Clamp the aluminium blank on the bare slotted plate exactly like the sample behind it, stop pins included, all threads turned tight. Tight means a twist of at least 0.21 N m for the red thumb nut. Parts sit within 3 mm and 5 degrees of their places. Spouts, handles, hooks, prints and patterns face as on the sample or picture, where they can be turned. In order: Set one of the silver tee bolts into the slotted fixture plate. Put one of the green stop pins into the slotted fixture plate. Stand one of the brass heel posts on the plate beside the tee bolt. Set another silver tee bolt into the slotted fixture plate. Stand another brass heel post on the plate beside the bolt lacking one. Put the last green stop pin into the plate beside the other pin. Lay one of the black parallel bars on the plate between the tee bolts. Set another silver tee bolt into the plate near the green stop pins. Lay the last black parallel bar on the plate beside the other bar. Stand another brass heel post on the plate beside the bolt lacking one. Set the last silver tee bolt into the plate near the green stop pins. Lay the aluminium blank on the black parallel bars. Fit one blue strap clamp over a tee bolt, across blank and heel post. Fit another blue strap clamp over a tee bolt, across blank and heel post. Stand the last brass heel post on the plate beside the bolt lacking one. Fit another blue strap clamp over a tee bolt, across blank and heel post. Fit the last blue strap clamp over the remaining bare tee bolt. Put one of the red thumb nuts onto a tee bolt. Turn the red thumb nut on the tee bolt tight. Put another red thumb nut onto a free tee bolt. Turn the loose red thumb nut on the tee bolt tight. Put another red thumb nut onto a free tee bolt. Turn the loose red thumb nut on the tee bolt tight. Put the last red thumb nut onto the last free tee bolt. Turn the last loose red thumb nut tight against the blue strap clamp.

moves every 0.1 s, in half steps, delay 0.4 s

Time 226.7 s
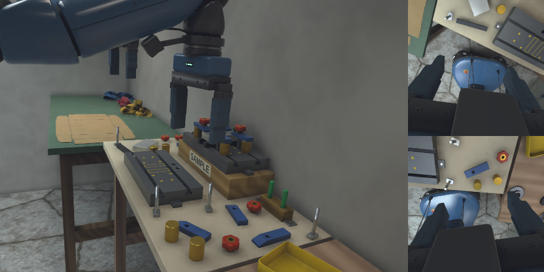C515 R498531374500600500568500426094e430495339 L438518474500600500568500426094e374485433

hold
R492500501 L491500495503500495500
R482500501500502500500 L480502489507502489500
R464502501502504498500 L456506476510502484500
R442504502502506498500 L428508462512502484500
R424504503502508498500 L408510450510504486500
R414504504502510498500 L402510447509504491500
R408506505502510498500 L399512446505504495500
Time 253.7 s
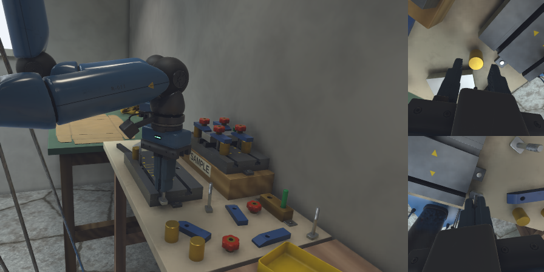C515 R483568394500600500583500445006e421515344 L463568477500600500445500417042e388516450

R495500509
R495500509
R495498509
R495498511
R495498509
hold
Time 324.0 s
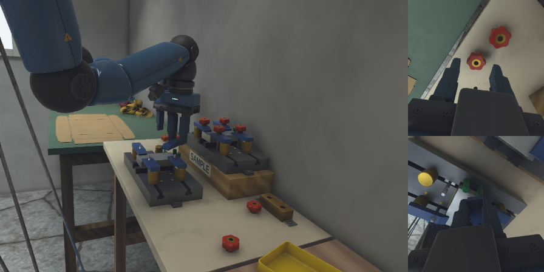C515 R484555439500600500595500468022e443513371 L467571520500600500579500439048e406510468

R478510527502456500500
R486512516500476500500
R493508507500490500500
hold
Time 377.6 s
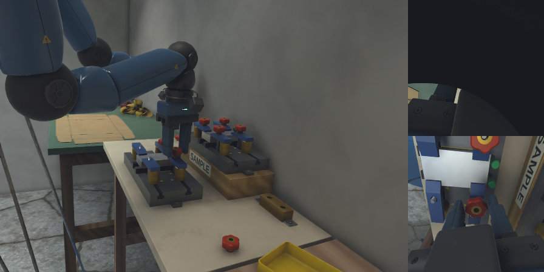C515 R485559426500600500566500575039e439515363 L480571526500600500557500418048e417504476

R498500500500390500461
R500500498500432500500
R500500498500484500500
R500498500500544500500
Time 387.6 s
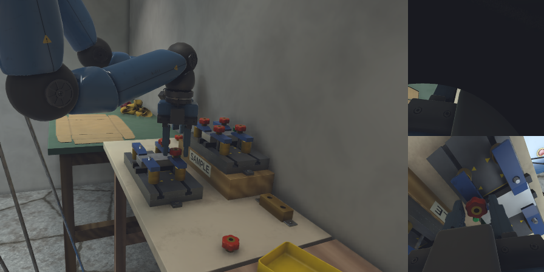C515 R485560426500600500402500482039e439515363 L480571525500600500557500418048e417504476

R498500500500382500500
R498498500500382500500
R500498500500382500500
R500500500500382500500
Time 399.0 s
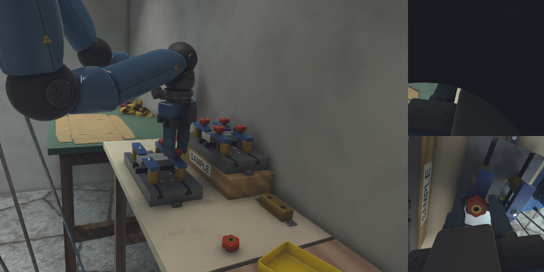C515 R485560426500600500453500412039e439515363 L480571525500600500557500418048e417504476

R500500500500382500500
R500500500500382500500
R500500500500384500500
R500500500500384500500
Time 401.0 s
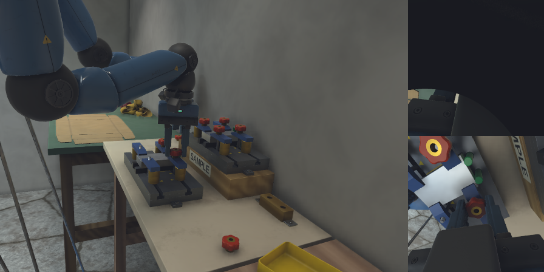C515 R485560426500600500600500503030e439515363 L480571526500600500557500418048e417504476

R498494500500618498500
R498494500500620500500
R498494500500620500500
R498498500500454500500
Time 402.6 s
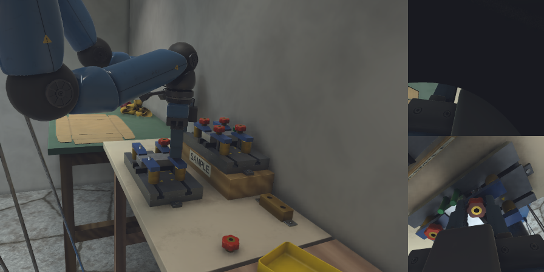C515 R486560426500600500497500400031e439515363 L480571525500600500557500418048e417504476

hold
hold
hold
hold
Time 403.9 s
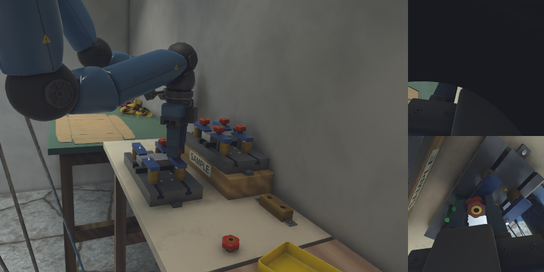C515 R485560426500600500472500404030e439515363 L480571525500600500557500418048e417504476

R500494500500616500500
R498500500500466500500
R498500500500414500504
hold
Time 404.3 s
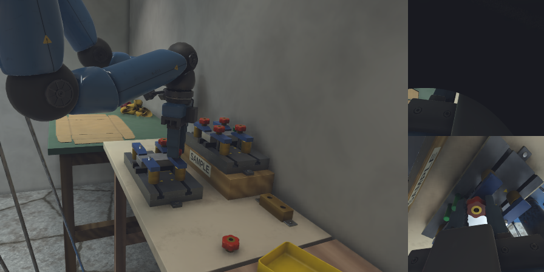C515 R485560426500600500467500406030e439515363 L480571526500600500557500418048e417504476

hold
R500502498500498500504
R500502498500510500500
R500502498500538500500
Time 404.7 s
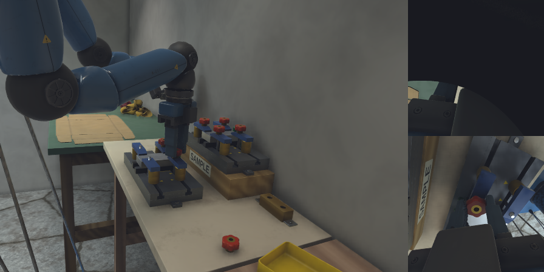C515 R485559426500600500449500414031e439515363 L480571525500600500557500418048e417504476

R500502498500566500500
R500502498500578500500
R500502498500566500504
R500500498500534500500
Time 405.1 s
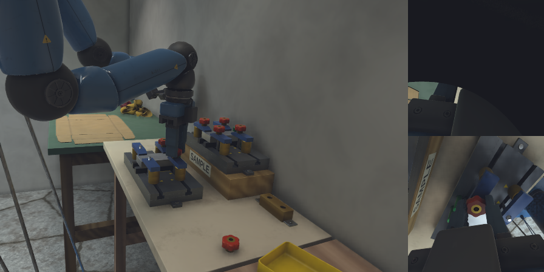C515 R485559426500600500459500409030e439515363 L479571526500600500557500418048e417504476

hold
hold
R500500500500504500504
hold
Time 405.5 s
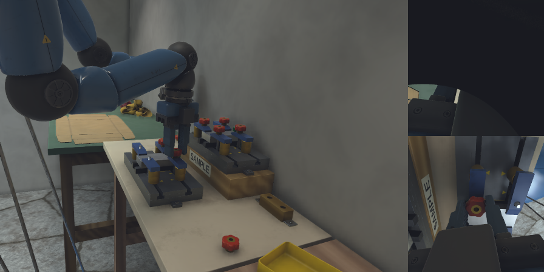C515 R485560426500600500421500438030e439515363 L480571526500600500557500418048e417504476

hold
R500500498500544500500
R500500498500580500500
R498500500500560500500
R498500500498524500504
hold
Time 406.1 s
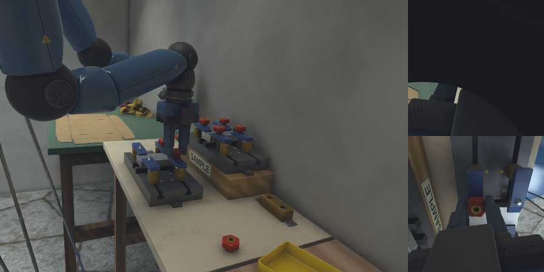C515 R485560426500600500419500441030e439515363 L480571525500600500557500418048e417504476

hold
R500500500500502500504
hold
hold
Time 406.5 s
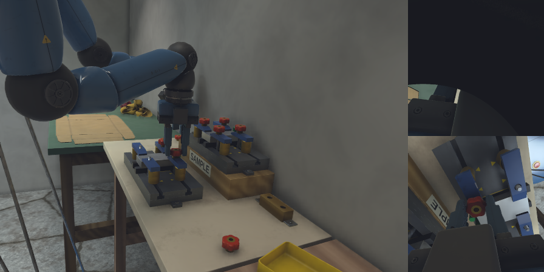C515 R485560426500600500403500476031e439515363 L480571525500600500557500418048e417504476

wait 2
R498500500500542500500
R498500500500578500500
R500500498500558500500
R499500496500524500500
hold
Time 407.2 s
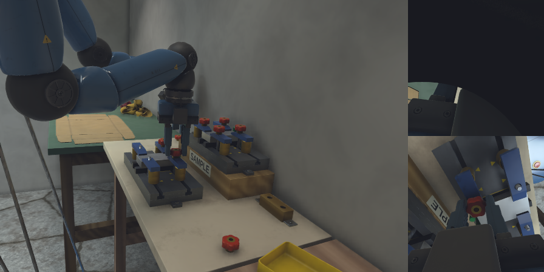C515 R485560426500600499402500481031e439515363 L480571525500600500557500418048e417504476

hold
R498500498500532500500
R498500498500558500510
R498500500500542500508
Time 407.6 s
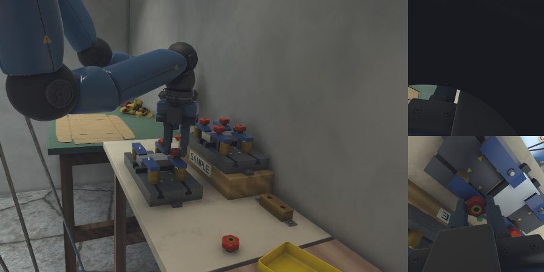C515 R485560426500600500401500514030e439515363 L480571526500600500557500418048e417504476

R500500500500508500500
R500500500500456500500
R500500500500408500500
R500500500500386502500
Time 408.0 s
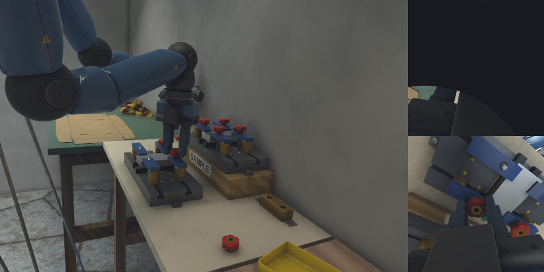C515 R485560426500600500408500538030e439515363 L480571525500600500557500418048e417504476

R500500500500382502500
R500498500500382500500
R500498500500382500500
R500500500500382500500
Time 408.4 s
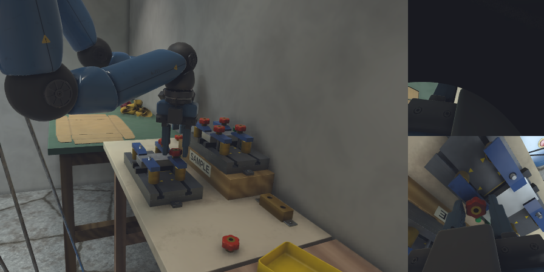C515 R485560426500600500400500495039e439515363 L480571526500600500557500418048e417504476

R500500500500382500500
R500500500500384500500
R500500500500384500500
R500500500500382502500
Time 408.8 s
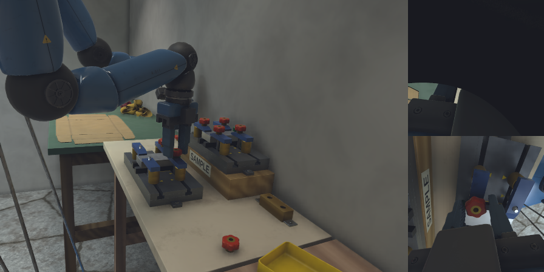C515 R485560426500600500442500419039e439515363 L480571525500600500557500418048e417504476

R500498500500382502500
R500498500500382500500
R500500500500382500500
R498500500500382500500
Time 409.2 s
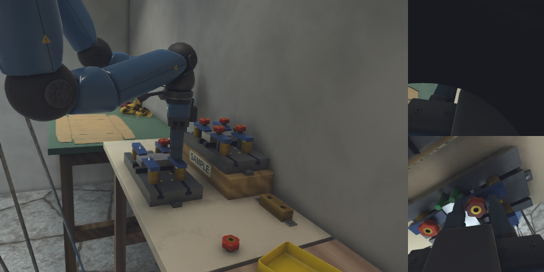C515 R485560426500600500527500404039e439515363 L480571525500600500557500418048e417504476

R500500500500392500494
R500500500500432500500
R500498500500472500500
R500498500500480500500
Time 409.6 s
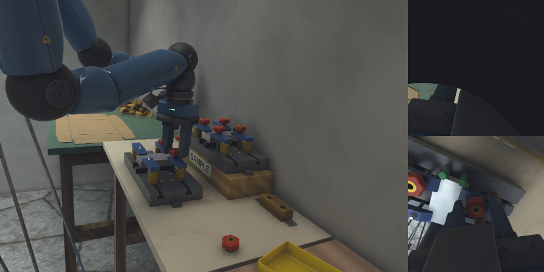C515 R485560426500600500592500461039e439515363 L480571525500600500557500418048e417504476

R500498500500474500494
R500496500500482500500
R500492500500502500494
R500492500500548500500
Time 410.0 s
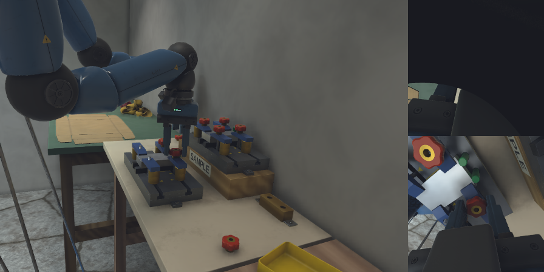C515 R485560426500600500600500503033e439515363 L480571525500600500557500418048e417504476

R500492500500594498500
R500494500500614498500
R500496500500620500500
R500498498500620500500
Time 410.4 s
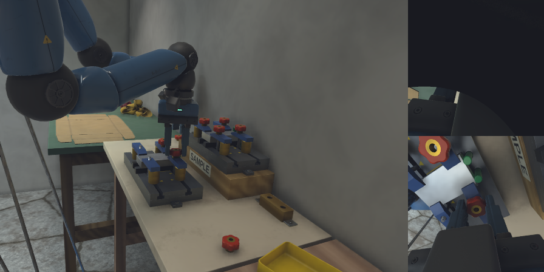C515 R485560426500600500600500508030e439515363 L480571526500600500557500418048e417504476

R498498498500620498500
R498498498500620498500
R500500500500620500500
R500500500500620500500
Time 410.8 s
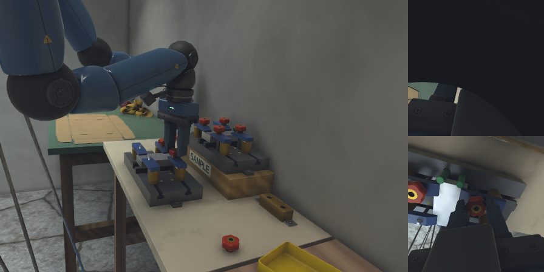C515 R485559426500600499572500431031e439515363 L480571525500600500557500418048e417504476

R500500500500618500500
R500500498500620500500
R500500498500620500500
R500500498498620500500
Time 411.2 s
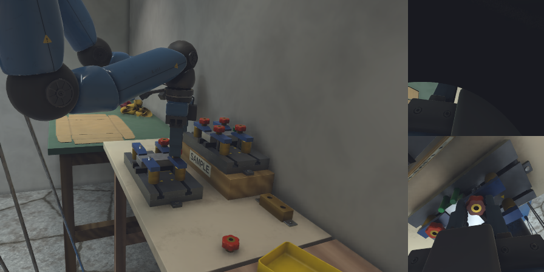C515 R485559426500600500491500400031e439515363 L480571525500600500557500418048e417504476

R500500500498620500500
R498500500500620500500
R498500500500614500500
R500500498498584500500
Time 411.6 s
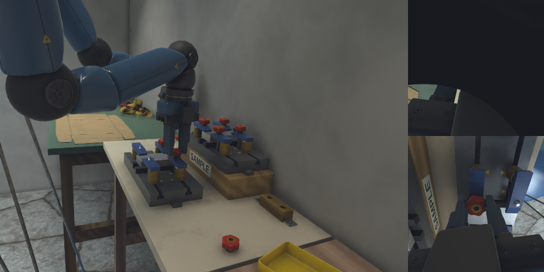C515 R485559426500600500416500445031e439515363 L480571526500600500557500418048e417504476

R500500498498552500510
R500500500500526500508
R500500500502502500500
R500500500500452500500
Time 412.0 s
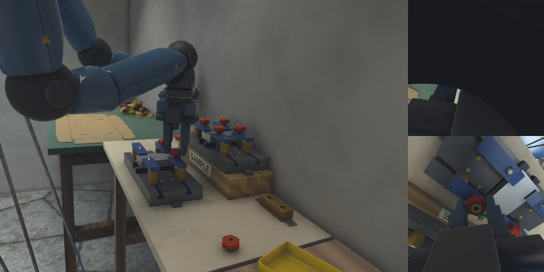C515 R485559426500600500402500518031e439515363 L480571525500600500557500418048e417504476

R500500500500406500500
R500500500500388500500
R498500500500384500500
R498500500500382500500
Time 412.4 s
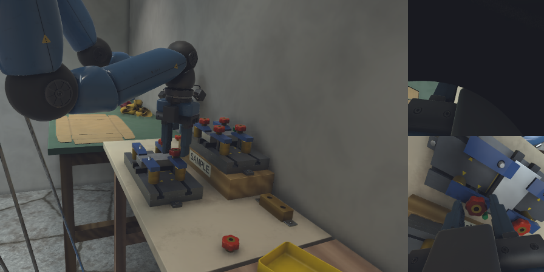C515 R485559426500600500406500535039e439515363 L480571525500600500557500418048e417504476

R500500500500382500500
R500500500500382500500
R500502500500384502500
R500502500500384500500
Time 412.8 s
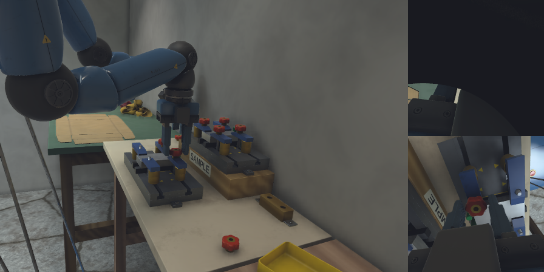C515 R485559426500600500412500452039e439515363 L480571526500600500557500418048e417504476

R500500500500382500500
R500500500500382500500
R500500500500384500500
R500500500500384500500
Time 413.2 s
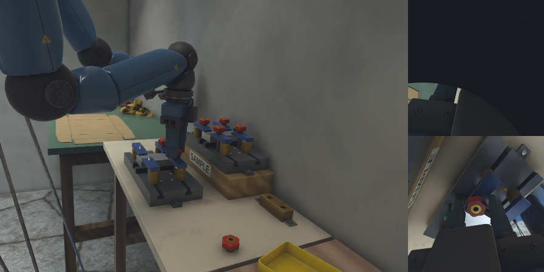C515 R485559426500600500472500404039e439515363 L480571525500600500557500418048e417504476

R500500500500382500500
R500500500500382500500
R500502500500390500494
R500500500500432500500
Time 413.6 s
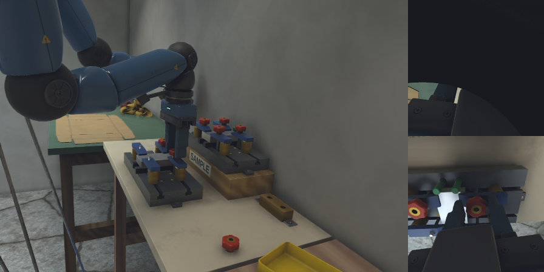C515 R485560426500600500566500425039e439515363 L480571525500600500557500418048e417504476

R500500500500474500500
R500500500500480500500
R500498498500472500494
R500494498500482500500
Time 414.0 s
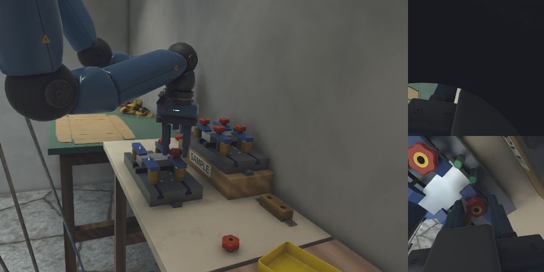C515 R485560426500600500600500491039e439515363 L480571525500600500557500418048e417504476

R500492500500502500500
R500490500500548498500
R500490500500594498494
R500494500500614500500
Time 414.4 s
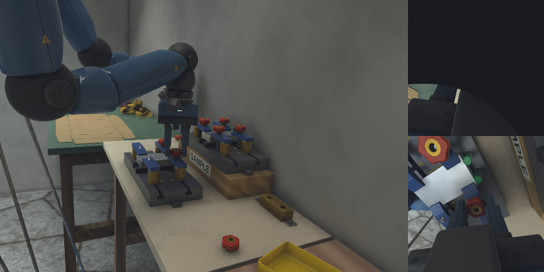C515 R485560426500600500599500514031e439515363 L480571526500600500557500418048e417504476

R500496500500620500504
R500496500500620500500
R500498500500620500500
R500498500500620500500
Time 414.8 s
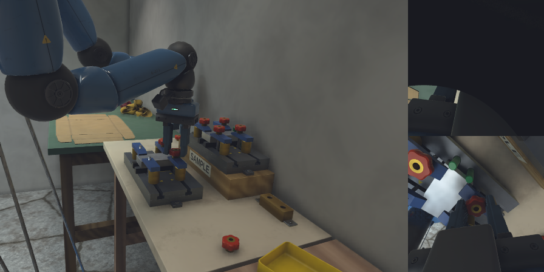C515 R485559426500600500598500480031e439515363 L480571525500600500557500418048e417504476

R498500498500620500500
R498500498500620500500
R498500498500618500500
R500500498500620500500
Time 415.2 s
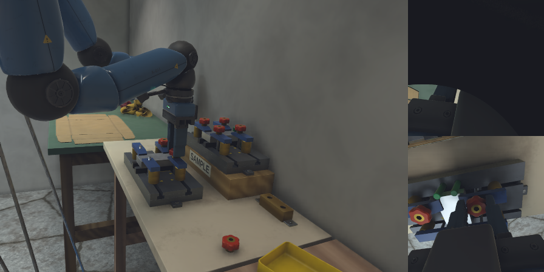C515 R486559426500600500535500406031e439515363 L480571526500600500557500418048e417504476

R500500498500612500500
R500500500500570500500
R498500500498526500500
R498500500500504500504
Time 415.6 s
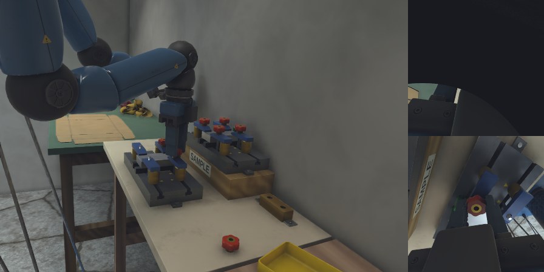C515 R485559426500600500458500409031e439515363 L480571526500600500557500418048e417504476

hold
R500500500500500500500
hold
hold
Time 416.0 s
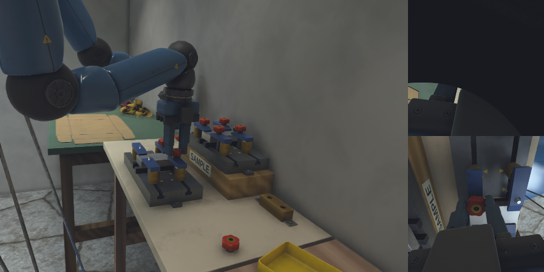C515 R485559426500600500418500443030e439515363 L480571525500600500557500418048e417504476

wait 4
R498500500500550500500
R498500500500600500500
R500500500500486500504
hold
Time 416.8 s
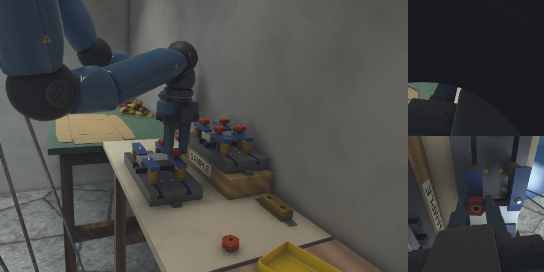C515 R485559426500600500418500443030e439515363 L480571525500600500557500418048e417504476

hold
hold
R500500500500500500504
R500500500500504500500
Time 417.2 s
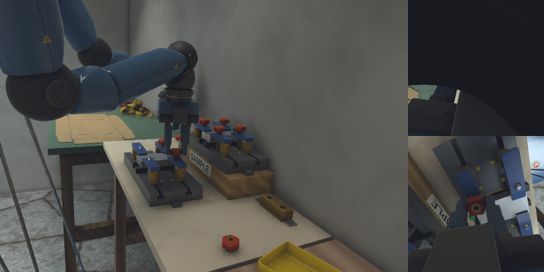C515 R485559426500600500403500475031e439515363 L480571526500600500557500418048e417504476

R500500500500528500500
R500500500500558500500
R500500500500574500500
R500500500500572500504
R500500498500546500500
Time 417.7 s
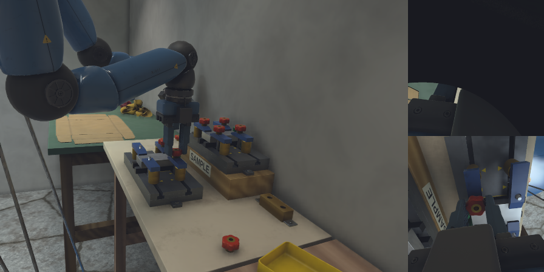C515 R485559426500600500413500450030e439515363 L480571525500600500557500418048e417504476

R500500498500518500504
hold
hold
hold
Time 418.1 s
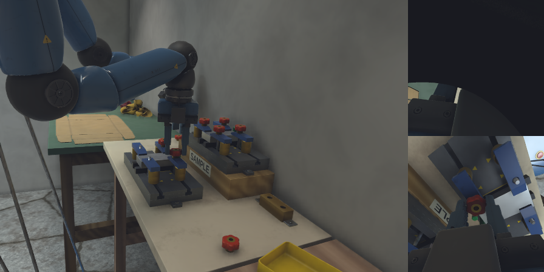C515 R485559426500600500400500496030e439515363 L480571525500600500557500418048e417504476

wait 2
R500500498500544500500
R500500498500580500500
R498500500500560500500
hold
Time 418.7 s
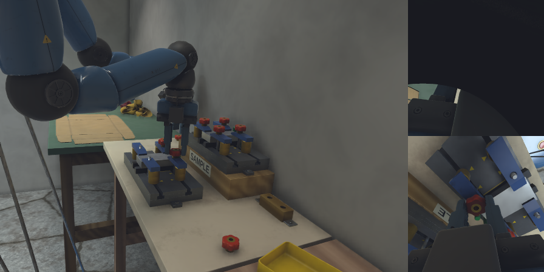C515 R485559426500600500400500503030e439515363 L480571526500600500557500418048e417504476

hold
hold
R500498500500500500510
hold
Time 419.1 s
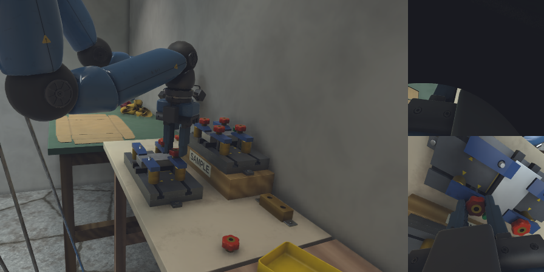C515 R485559426500600500409500540030e439515363 L480571525500600500557500418048e417504476

hold
hold
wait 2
R500500500500476500500
R500500500500430500500
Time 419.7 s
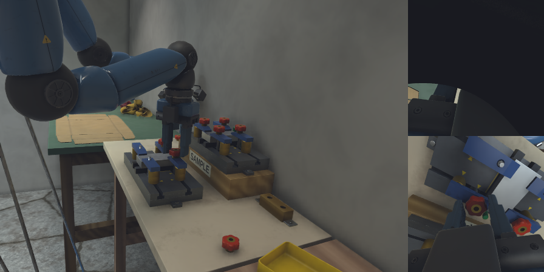C515 R485559426500600500409500541038e439515363 L480571525500600500557500418048e417504476

R500500500500400500500
R498500500500392500500
R498500500500390500500
R500500500500390500500
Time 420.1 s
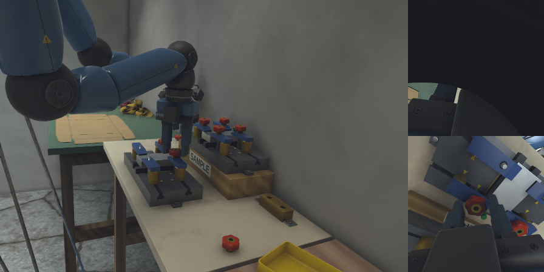C515 R485559426500600500404500526040e439515363 L480571526500600500557500418048e417504476

R500500500500392500500
R500498500500392500500
R500498500498390500500
R500500500498390500500
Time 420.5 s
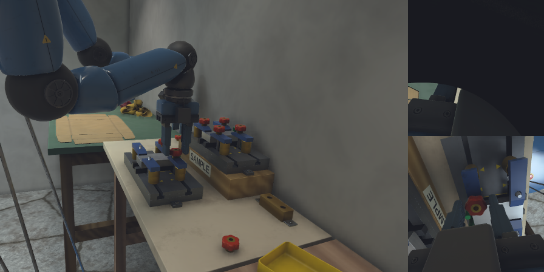C515 R485559426500600500415500447040e439515363 L480571525500600500557500418048e417504476

R500500500500416502494
R500500498500460502500
R500500498500490500500
hold
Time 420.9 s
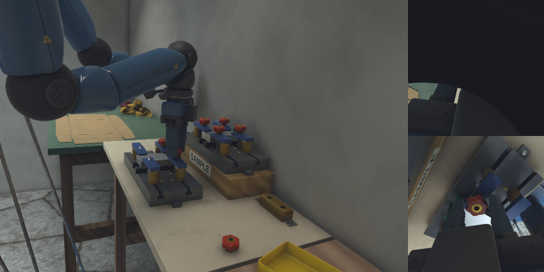C515 R485559426500600500482500402040e439515363 L480571525500600500557500418048e417504476

R500500500500500500494
hold
R500498500500500500494
hold
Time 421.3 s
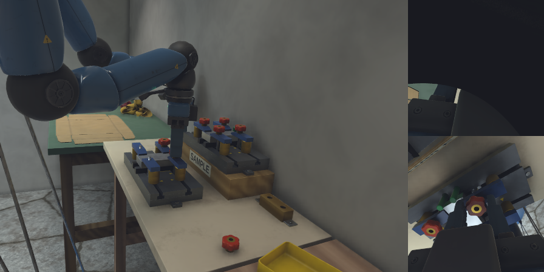C515 R485559426500600500511500401034e439515363 L480571525500600500557500418048e417504476

R500498500500524500500
R500498500500564500500
R500500500500570500500
R500500500500540498504
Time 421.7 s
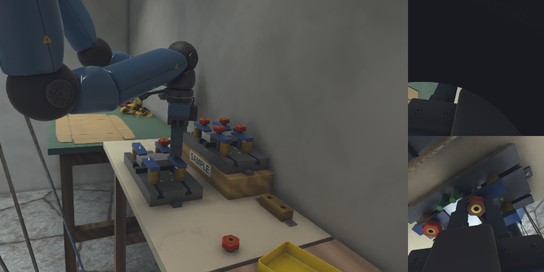C515 R485559426500600500511500401030e439515363 L480571525500600500557500418048e417504476

hold
hold
hold
hold
